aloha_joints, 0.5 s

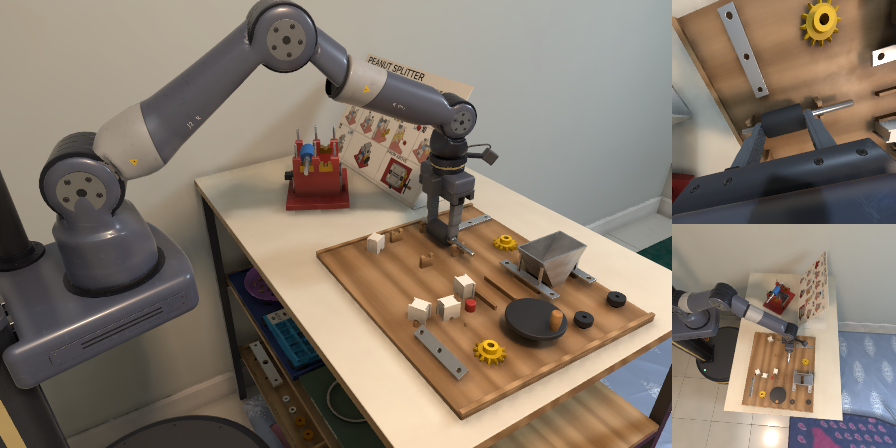R joints 24 65 49 0 66 -11, 622 -251 900, 1 0 -100, -22 -97 0, 55. Torso joints 550. Base. Camera -93 -790 1423, 54 67 -51, 76 -65 -3
[0.422, 1.133, 0.850, 0.004, 1.153, -0.197, 0.50, 0.550, 0.000, 0.000, 0.000]

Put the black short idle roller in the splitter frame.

[0.301, 0.947, 0.989, 0.006, 1.194, 0.021, 0.41, 0.550, 0.000, 0.000, 0.000]
